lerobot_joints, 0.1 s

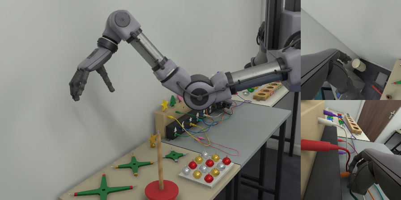R joints -4 47 46 19 -70 142, 177 -797 16, 16 -22 -96, -90 -43 -5, 0, tips 13 37 108, 21 51 110, 5 45 63, -12 43 56, -28 40 50. L joints 69 2 73 158 109 -166, 693 238 497, -6 9 -99, -86 -51 1, 96, tips 15 12 123, 26 -105 124, 5 -106 125, -16 -106 122, -40 -102 103. Torso joints 519. Base. Camera 412 1183 806, 10 -94 -34, -99 -9 -6
{"right_j1.pos": -3.5, "right_j2.pos": 46.9, "right_j3.pos": 46.3, "right_j4.pos": 19.1, "right_j5.pos": -70.0, "right_j6.pos": 141.5, "right_grip.pos": 0, "right_thumb_x.pos": 13.2, "right_thumb_y.pos": 36.9, "right_thumb_z.pos": 108.2, "right_index_x.pos": 21.2, "right_index_y.pos": 50.7, "right_index_z.pos": 110.3, "right_middle_x.pos": 5.0, "right_middle_y.pos": 44.7, "right_middle_z.pos": 62.8, "right_ring_x.pos": -11.8, "right_ring_y.pos": 43.4, "right_ring_z.pos": 55.6, "right_little_x.pos": -27.7, "right_little_y.pos": 40.1, "right_little_z.pos": 50.3, "left_j1.pos": 68.9, "left_j2.pos": 1.7, "left_j3.pos": 72.6, "left_j4.pos": 157.7, "left_j5.pos": 109.2, "left_j6.pos": -166.0, "left_grip.pos": 100, "left_thumb_x.pos": 15.0, "left_thumb_y.pos": 12.0, "left_thumb_z.pos": 123.1, "left_index_x.pos": 25.9, "left_index_y.pos": -105.4, "left_index_z.pos": 124.4, "left_middle_x.pos": 5.0, "left_middle_y.pos": -106.2, "left_middle_z.pos": 125.3, "left_ring_x.pos": -16.1, "left_ring_y.pos": -106.3, "left_ring_z.pos": 121.7, "left_little_x.pos": -39.7, "left_little_y.pos": -102.0, "left_little_z.pos": 103.2, "t1.pos": 518.5, "forward.pos": 0.0, "left.pos": 0.0, "turn_left.pos": 0.0}

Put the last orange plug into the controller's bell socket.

{"right_j1.pos": 4.3, "right_j2.pos": 45.7, "right_j3.pos": 38.5, "right_j4.pos": 15.3, "right_j5.pos": -68.3, "right_j6.pos": 137.9, "right_grip.pos": 0, "right_thumb_x.pos": 16.6, "right_thumb_y.pos": 42.9, "right_thumb_z.pos": 105.5, "right_index_x.pos": 21.1, "right_index_y.pos": 43.5, "right_index_z.pos": 105.8, "right_middle_x.pos": 5.0, "right_middle_y.pos": 44.2, "right_middle_z.pos": 63.1, "right_ring_x.pos": -11.6, "right_ring_y.pos": 43.5, "right_ring_z.pos": 55.6, "right_little_x.pos": -27.7, "right_little_y.pos": 40.1, "right_little_z.pos": 50.2, "left_j1.pos": 69.3, "left_j2.pos": 1.5, "left_j3.pos": 71.9, "left_j4.pos": 157.7, "left_j5.pos": 108.8, "left_j6.pos": -165.7, "left_grip.pos": 100, "left_thumb_x.pos": 15.0, "left_thumb_y.pos": 12.0, "left_thumb_z.pos": 123.1, "left_index_x.pos": 25.9, "left_index_y.pos": -105.4, "left_index_z.pos": 124.4, "left_middle_x.pos": 5.0, "left_middle_y.pos": -106.2, "left_middle_z.pos": 125.3, "left_ring_x.pos": -16.1, "left_ring_y.pos": -106.3, "left_ring_z.pos": 121.7, "left_little_x.pos": -39.7, "left_little_y.pos": -102.0, "left_little_z.pos": 103.2, "t1.pos": 518.5, "forward.pos": -0.1, "left.pos": 0.1, "turn_left.pos": 0.0}
